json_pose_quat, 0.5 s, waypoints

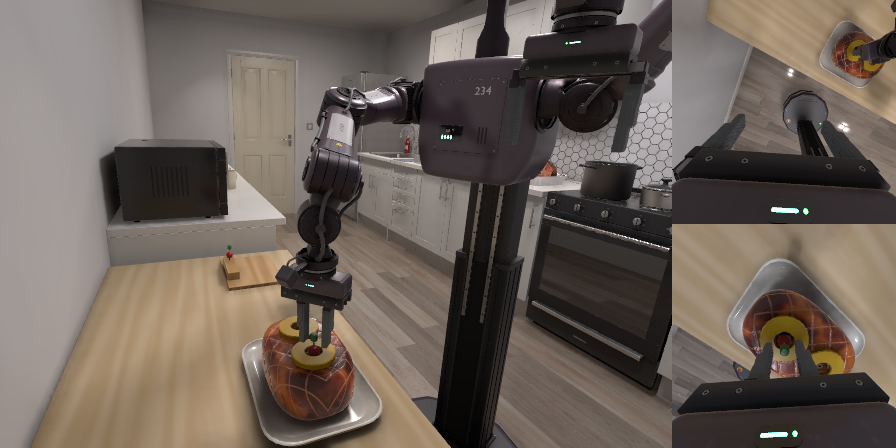R 582 2 126, 0 0 -100, 40 -92 0, 31. L 427 283 478, 0 0 -100, 0 -100 0, 110. Base. Camera 966 433 490, -68 -69 -27, -72 69 3
{"right": {"position": [0.582, 0.002, 0.126], "rotation": [0.002, 0.979, 0.204, 0.001], "gripper": 0.031}, "left": {"position": [0.427, 0.283, 0.478], "rotation": [0.001, 1.000, 0.000, -0.001], "gripper": 0.110}, "base": [0.000, 0.000, 0.000]}

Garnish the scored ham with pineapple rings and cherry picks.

{"right": {"position": [0.582, -0.001, 0.126]}}
